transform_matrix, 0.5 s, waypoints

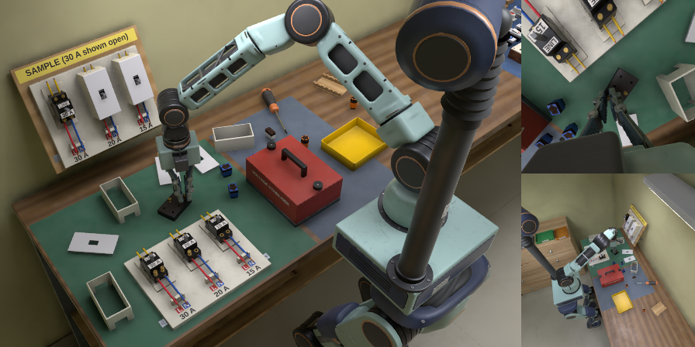R 490 306 848, 0 0 -100, 39 92 0, 7. Base. Camera -398 763 1920, 55 -44 -71, -62 -79 1
matrix: -0.922 0.388 0.002 0.490 0.388 0.922 -0.001 0.306 -0.002 0.000 -1.000 0.848; gripper: 0.007
base: 0.000 0.000 0.000

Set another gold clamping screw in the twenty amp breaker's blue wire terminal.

matrix: -0.945 0.326 0.000 0.462 0.326 0.945 -0.002 0.317 -0.001 -0.002 -1.000 0.919; gripper: 0.001
